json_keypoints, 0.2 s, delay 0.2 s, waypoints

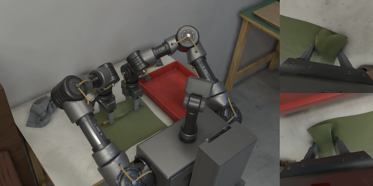R 470 -64 15, -6 0 -100, -100 2 6, 58. L 476 80 15, -6 0 -100, 100 -2 -6, 72. Base. Camera -457 659 1212, 56 -46 -69, -61 -79 3
{"right": {"points": [477.6, -64.5, 135.2, 509.1, -65.3, 13.0, 431.3, -63.6, 17.9]}, "left": {"points": [483.7, 79.8, 135.2, 522.1, 79.0, 12.5, 430.1, 81.0, 18.4]}, "base": [0.0, 0.0, 0.000]}

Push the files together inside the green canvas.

{"right": {"points": [462.8, -64.3, 135.2, 508.2, -65.3, 17.8, 432.2, -63.6, 13.1]}, "left": {"points": [469.3, 79.9, 135.3, 519.8, 79.0, 17.9, 432.4, 80.9, 13.0]}, "base": [0.0, 0.0, 0.001]}
